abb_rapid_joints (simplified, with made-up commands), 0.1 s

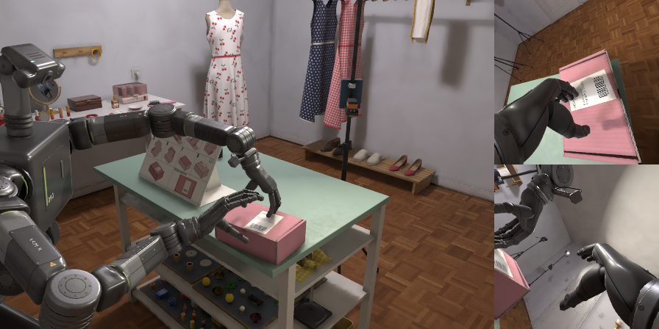R joints 69 43 -83 108 -45 -55 90, 624 -113 978, 94 3 -34, 31 33 89, 96, tips 15 -12 123, 21 106 124, 4 106 126, -13 107 122, -28 105 102. L joints 102 15 -101 54 93 -63 19, 657 83 903, -22 9 -97, -91 35 23, 67, tips 15 -5 125, 21 -88 125, 4 -87 125, -13 -89 122, -28 -91 108. Torso joints 230. Base. Camera 556 -1068 1516, 6 93 -37, 100 -6 0
T_ROB_R: MoveAbsJ [68.6,43.0,-83.1,108.0,-45.3,-54.7,89.7], v10, fine, tool0;
T_ROB_R: g_MoveTo 96.0;
T_ROB_R: Set_thumb [14.8,-12.4,122.9];
T_ROB_R: Set_index [20.7,105.9,123.9];
T_ROB_R: Set_middle [3.9,106.4,125.6];
T_ROB_R: Set_ring [-13.0,106.9,121.8];
T_ROB_R: Set_little [-28.1,104.5,102.1];
T_ROB_L: MoveAbsJ [102.0,14.9,-101.2,54.0,93.0,-63.3,18.7], v10, fine, tool0;
T_ROB_L: g_MoveTo 67.2;
T_ROB_L: Set_thumb [15.2,-5.3,124.6];
T_ROB_L: Set_index [20.8,-87.7,125.2];
T_ROB_L: Set_middle [4.0,-87.4,124.6];
T_ROB_L: Set_ring [-12.7,-89.3,121.9];
T_ROB_L: Set_little [-27.9,-91.4,108.3];
Set_torso [229.9];
Set_base [0.0,0.0,0.0];

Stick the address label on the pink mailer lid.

T_ROB_R: MoveAbsJ [68.7,42.9,-83.1,107.9,-45.2,-54.7,89.7], v20, fine, tool0;
T_ROB_R: Set_thumb [14.9,-12.5,122.9];
T_ROB_R: Set_index [20.7,105.1,124.5];
T_ROB_R: Set_middle [3.9,106.6,125.6];
T_ROB_R: Set_ring [-13.0,107.1,121.8];
T_ROB_R: Set_little [-28.0,104.7,102.2];
T_ROB_L: MoveAbsJ [101.5,14.6,-101.3,53.4,93.2,-63.6,18.3], v40, fine, tool0;
T_ROB_L: g_MoveTo 69.1;
T_ROB_L: Set_thumb [15.3,-5.0,124.6];
T_ROB_L: Set_index [20.9,-88.3,125.3];
T_ROB_L: Set_middle [4.3,-88.9,125.0];
T_ROB_L: Set_ring [-12.8,-89.5,121.9];
Set_base [-0.1,0.0,0.0];
